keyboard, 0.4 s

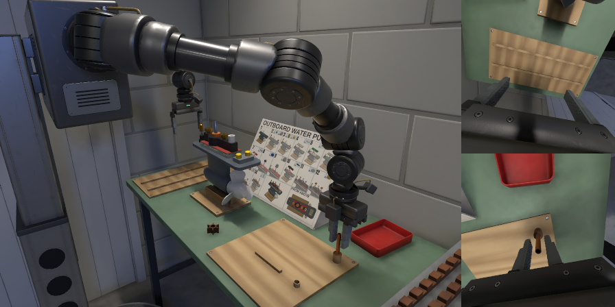R 265 494 689, 0 100 0, 57 0 -82, 26. L -197 347 1312, 0 100 0, -82 0 -57, 110. Base. Camera 560, -1 34 94, 100 3 0

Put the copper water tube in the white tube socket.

R> f3
